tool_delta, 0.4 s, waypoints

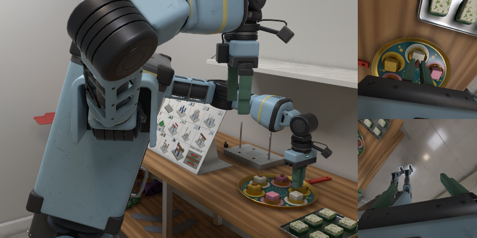R 120 161 760, 0 100 0, 4 0 -100, 110. L 407 537 1206, -1 100 0, -82 -1 -57, 13. Base. Camera 603, 0 25 97, 100 -2 0

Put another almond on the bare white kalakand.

R500500500 L499500510501500501498 B500500500
